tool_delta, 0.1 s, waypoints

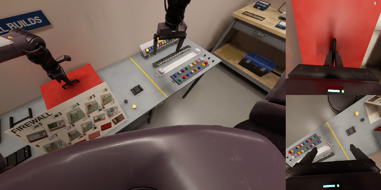R 121 325 439, 0 100 0, -99 0 -17, 110. L -469 512 375, 0 100 0, 62 0 -79, 9. Base. Camera 665, 0 87 49, 100 0 0

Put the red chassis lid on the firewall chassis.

R500499500500500500500 L500501501500500501491 B500500500
